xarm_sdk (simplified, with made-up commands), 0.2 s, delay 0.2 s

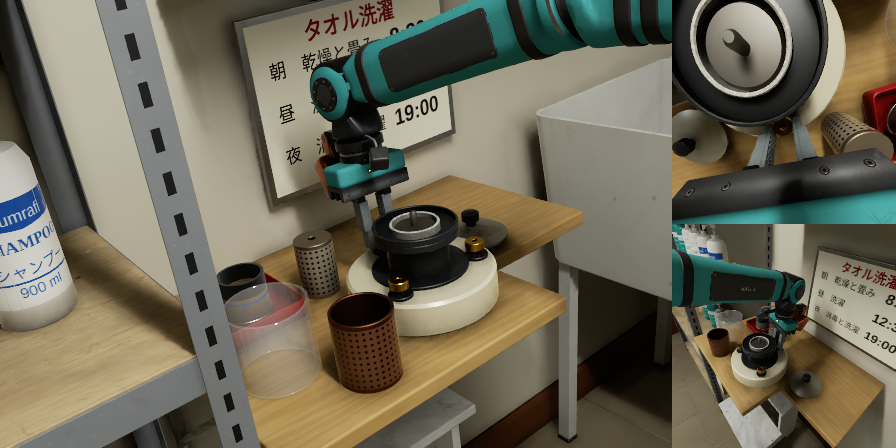R 789 57 72, -13 3 -99, 19 98 0, 23. Camera 59 667 518, 74 -54 -40, -64 -75 -16
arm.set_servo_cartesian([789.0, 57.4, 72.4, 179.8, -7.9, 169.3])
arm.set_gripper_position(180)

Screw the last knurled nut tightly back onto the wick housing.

arm.set_servo_cartesian([787.2, 53.4, 72.2, 179.8, -7.9, 128.0])
arm.set_gripper_position(119)
